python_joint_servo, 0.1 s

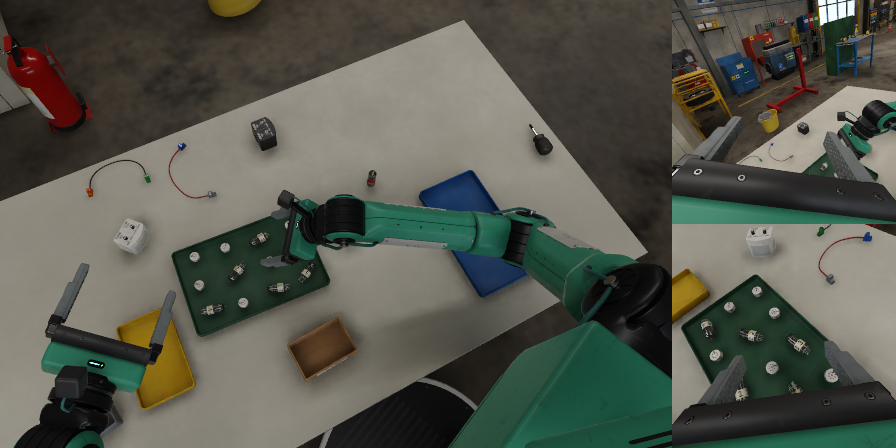R joints 22 29 -38 108 -151 63 11, 610 -112 86, 58 38 -72, 55 -84 0, 98. L joints 28 24 -4 122 72 -67 137, 588 142 418, 55 -82 -15, -79 -45 -41, 102. Torso joints 739. Camera 276 107 1067, 24 -31 -92, -74 -67 3
right.servo_j([0.384, 0.501, -0.668, 1.888, -2.635, 1.095, 0.197])
right.gripper.move(0.098)
left.servo_j([0.484, 0.414, -0.078, 2.137, 1.262, -1.166, 2.394])
left.gripper.move(0.102)
torso.move(0.739)

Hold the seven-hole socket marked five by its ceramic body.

right.servo_j([0.435, 0.455, -0.689, 1.836, -2.626, 1.113, 0.181])
right.gripper.move(0.083)
left.servo_j([0.491, 0.431, -0.160, 2.158, 1.215, -1.245, 2.475])
left.gripper.move(0.088)
